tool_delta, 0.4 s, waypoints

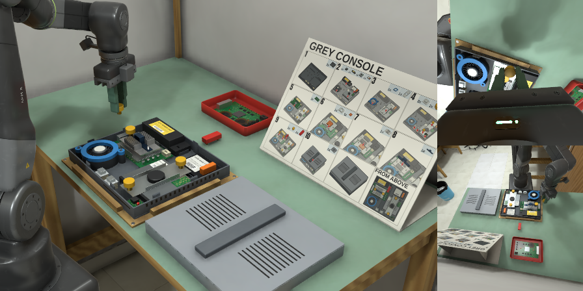R -251 636 1253, 0 100 1, 45 0 89, 23. Base. Camera 734, 0 52 86, 100 0 0

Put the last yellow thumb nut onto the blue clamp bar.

R422466500500499409478 B500500500
